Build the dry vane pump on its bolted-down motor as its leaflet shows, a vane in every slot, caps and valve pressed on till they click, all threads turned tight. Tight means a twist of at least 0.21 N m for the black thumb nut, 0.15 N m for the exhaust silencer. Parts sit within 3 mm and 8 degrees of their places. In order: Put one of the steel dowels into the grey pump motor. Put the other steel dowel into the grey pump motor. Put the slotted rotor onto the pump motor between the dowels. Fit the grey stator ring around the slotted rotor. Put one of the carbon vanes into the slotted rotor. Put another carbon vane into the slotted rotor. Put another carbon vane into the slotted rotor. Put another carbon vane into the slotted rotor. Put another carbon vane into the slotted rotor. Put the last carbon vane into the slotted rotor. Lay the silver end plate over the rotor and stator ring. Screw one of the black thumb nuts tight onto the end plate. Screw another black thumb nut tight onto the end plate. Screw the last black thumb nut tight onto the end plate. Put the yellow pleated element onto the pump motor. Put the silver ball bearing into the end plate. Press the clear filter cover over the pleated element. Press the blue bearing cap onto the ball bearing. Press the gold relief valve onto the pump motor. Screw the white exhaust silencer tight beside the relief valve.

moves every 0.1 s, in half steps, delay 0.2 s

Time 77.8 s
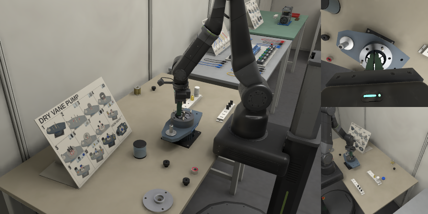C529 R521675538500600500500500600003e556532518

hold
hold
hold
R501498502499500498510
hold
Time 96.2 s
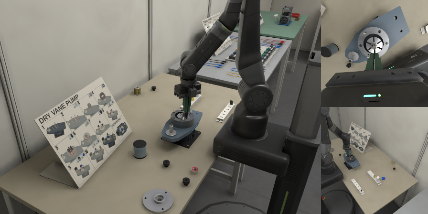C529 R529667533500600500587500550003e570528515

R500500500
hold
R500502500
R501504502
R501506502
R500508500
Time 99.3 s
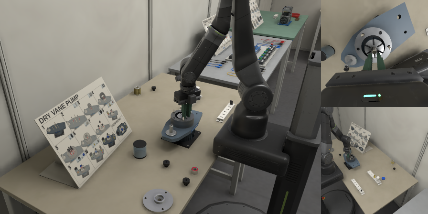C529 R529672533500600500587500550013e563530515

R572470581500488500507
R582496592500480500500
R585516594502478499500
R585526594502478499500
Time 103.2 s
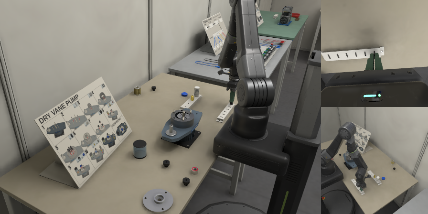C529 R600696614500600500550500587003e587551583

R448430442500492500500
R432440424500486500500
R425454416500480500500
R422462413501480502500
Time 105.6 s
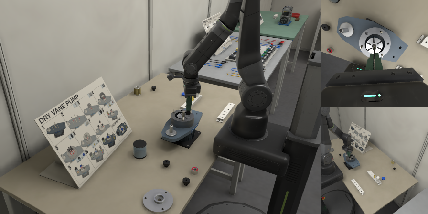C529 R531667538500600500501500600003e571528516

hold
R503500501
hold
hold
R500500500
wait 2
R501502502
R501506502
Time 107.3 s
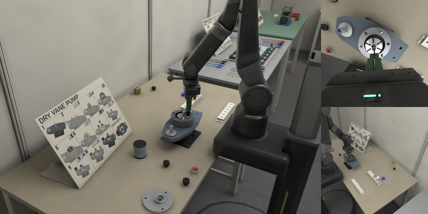C529 R531669538500600500501500600003e569528517

hold
R503498501
R503496501
R503500501
R502506499
R500510500
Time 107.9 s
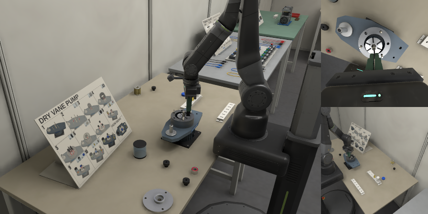C529 R532669538500600500501500600003e569528517

R500512500
R502510499
R502510499
R500510500
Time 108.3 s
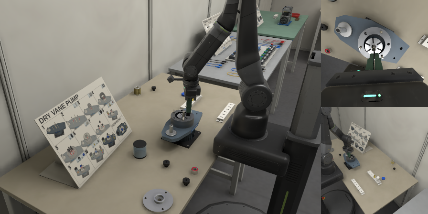C529 R532671538500600500501500600003e566529517

R500510500
R501512502
R501512502
R500510500
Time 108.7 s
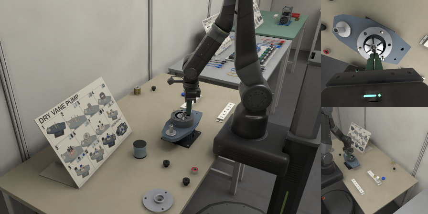C529 R532673538500600500501500600003e562530517

R502510499
hold
hold
hold
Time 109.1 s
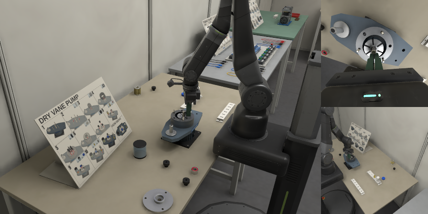C529 R532676538500600500501500600003e559531518

R500500500499500498510
hold
hold
hold
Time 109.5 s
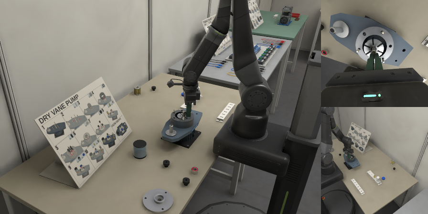C529 R532676538501600500501500600003e559531518

hold
hold
R502490499
R501468497
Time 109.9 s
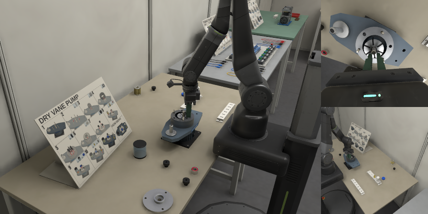C529 R532676538501600500501500600013e559531518

R495448480
R483440444
R472450412500492500540
R467482391498476501540
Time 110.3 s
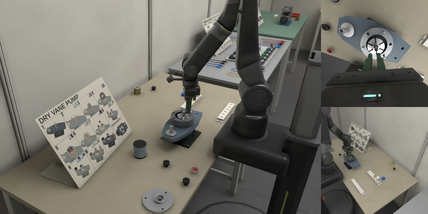C529 R530666532501600500501500600013e572527514

R464510383498464501540
R462528382498464501540
R462536382498468501540
R464540383497472499522
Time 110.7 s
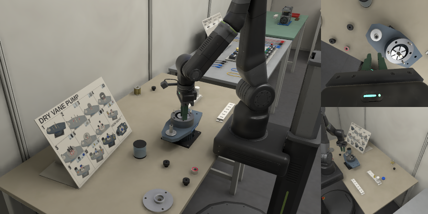C529 R522666507500600501478499598040e570528505

R465542385497474499500
R463542386498474501500
R463542386498474501500
R465544385498474501500
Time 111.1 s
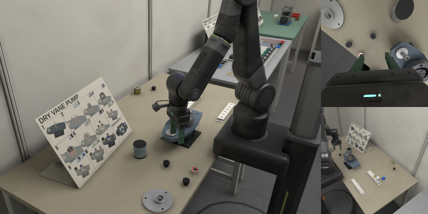C529 R514675481500600501459499591062e557535489

R465544385498474501500
R465542385498474501500
R464540390498476501500
R466540395498476501500
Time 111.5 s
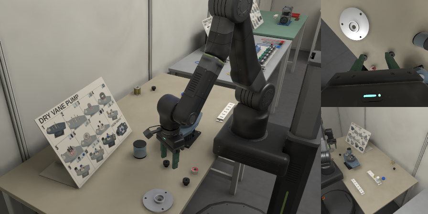C529 R507683459500600501444499583062e550542476

R471536410498480501500
R481524437498486501500
R490512465498492501500
R496506489
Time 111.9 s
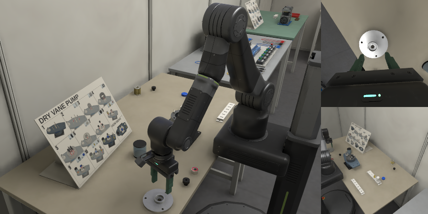C529 R500691436500600501430499572062e544554459

R499502498
hold
hold
hold
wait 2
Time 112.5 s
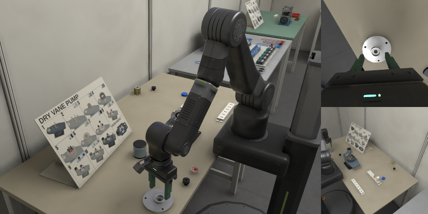C529 R499692434500600500430500571062e543555458

R501498502
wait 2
R502510506
R501524508
R501536508
R501540508
R499532504
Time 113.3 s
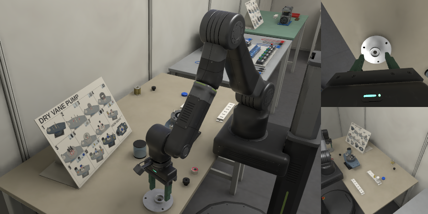C529 R500697435500600500430500571062e541558456

R501520502
R501508502
hold
hold
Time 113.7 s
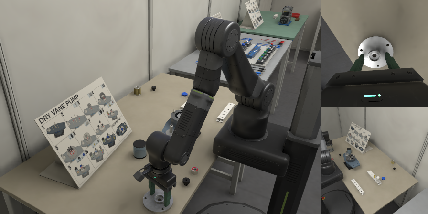C529 R499702436500600500430500571062e539561454

R501500502500498500466
hold
hold
R502498499
hold
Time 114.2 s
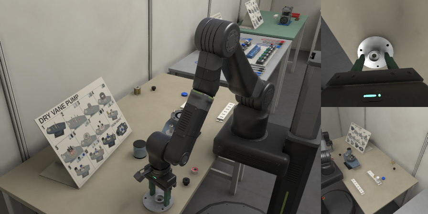C529 R499702436500600500429500570048e539562454

hold
R501498502
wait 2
R501474504
R504448511
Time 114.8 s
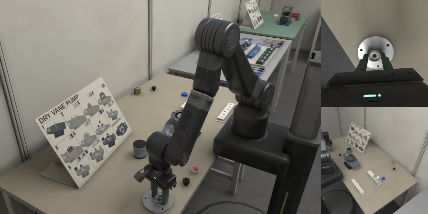C529 R499702436500600500429500570039e539562454

R510424537
R518410564500502500500
R523416585500506500500
R528434600500510500500
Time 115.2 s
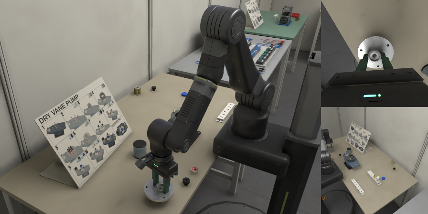C529 R501687443500600500429500571039e546550465

R529450609500514500500
R530458612502516499500
R533464615502516499500
R534470617500514500500
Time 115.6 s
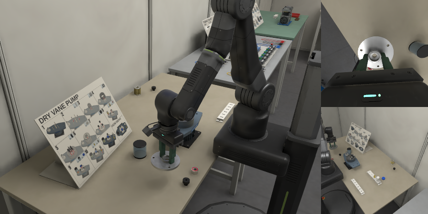C529 R507676464500600500435500576039e552540478

R532472618500512500500
R532472618502512499500
R532470618502512499500
R532470618502512499500
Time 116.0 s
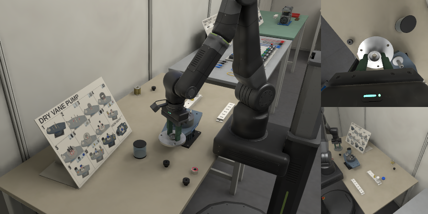C529 R514669493500600499445501583039e562531498

R533472620502512499500
R534474617502512499500
R530478606502514499500
R525484593502514499500
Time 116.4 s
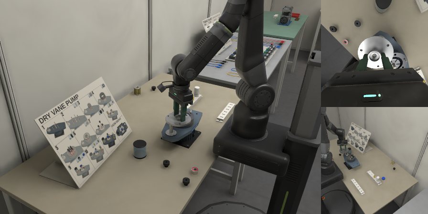C529 R521663518500600499453501588039e573527510

R521500580503508501500
R516514564
R509526539
R503530516502500499500
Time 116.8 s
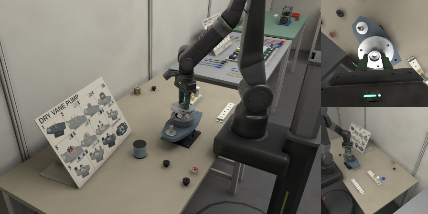C529 R526662536499600499459500591039e574527515

R499518504
hold
hold
hold
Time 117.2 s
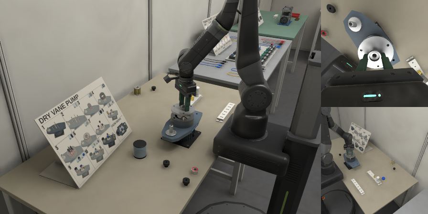C529 R526667538500600500459500591039e569528517

hold
R500500500
R501500497
hold
hold
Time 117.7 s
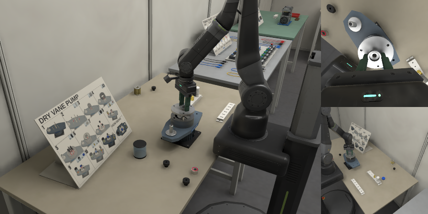C529 R526667538500600500459500591039e568528516

hold
R501500502
R501502502
R500506500499502498500
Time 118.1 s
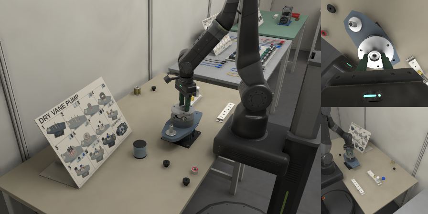C529 R527667538500600500459500591039e568528516

R502508499
R500510500500500500500
R502510499
R503510501
